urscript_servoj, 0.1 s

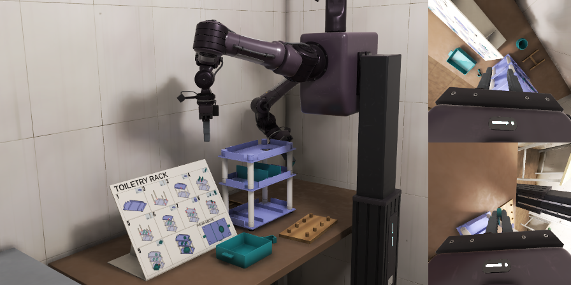R joints 83 32 -121 87 -73 35 58, 315 -162 184, -67 15 -72, -73 6 69, 9. L joints 122 60 -125 119 -77 11 3, 415 270 349, 0 -1 -100, 61 -79 0, 34. Torso joints 872. Base. Camera -673 1607 685, 61 -77 -20, -79 -62 -3
servoj([1.4503, 0.5518, -2.1071, 1.5262, -1.2823, 0.6193, 1.0044]) # right
rq_move(235) # right
servoj([2.1335, 1.0386, -2.1740, 2.0782, -1.3409, 0.1911, 0.0605]) # left
rq_move(177) # left
set_torso([0.872])
set_base([0.000, 0.000, 0.0000])

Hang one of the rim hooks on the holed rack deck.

servoj([1.5170, 0.5098, -2.1542, 1.5349, -1.2913, 0.7103, 1.3325]) # right
rq_move(255) # right
servoj([2.1323, 1.0388, -2.1744, 2.0782, -1.3393, 0.1896, 0.0605]) # left
set_torso([0.873])
set_base([0.000, 0.000, -0.0004])
